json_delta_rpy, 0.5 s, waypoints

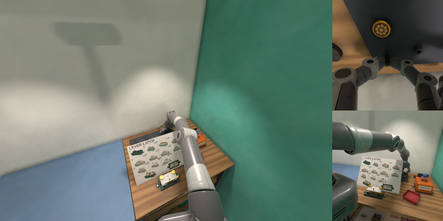R 927 -30 45, 38 -1 -93, -5 100 -3, 4, tips 0 -16 175, 30 113 166, 0 12 177, -30 113 166. Base. Camera 28 143 906, 82 -13 -56, -15 -99 0

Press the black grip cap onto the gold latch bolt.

{"arm": {"position": {"x": -10.2, "y": -0.5, "z": 44.0}, "rotation": {"roll": 0.0, "pitch": 0.1, "yaw": 0.0}, "grip": 0.00, "thumb": {"thumb_x": 0.0, "thumb_y": 13.5, "thumb_z": -6.1}, "index": {"index_x": 0.0, "index_y": -15.2, "index_z": 8.5}, "middle": {"middle_x": 0.0, "middle_y": -20.5, "middle_z": -9.9}, "ring": {"ring_x": 0.0, "ring_y": -15.1, "ring_z": 8.4}}}
